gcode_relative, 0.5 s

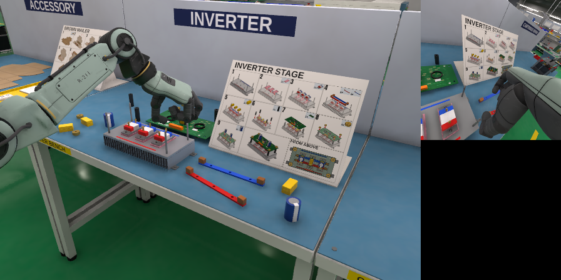R 557 -69 149, 15 10 -98, 60 -80 1, 33, tips 21 19 136, 21 91 134, 8 53 90, -13 48 79. Base. Camera -75 -586 517, 74 48 -46, 54 -84 0

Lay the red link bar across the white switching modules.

G91 G1 X-13.5 Y-63.5 Z-1.3 A2.9 B-2.9 C14.9 S14.0
M100 (thumb) 1.6 11.5 -2.4
M100 (index) 0.5 -9.4 0.9
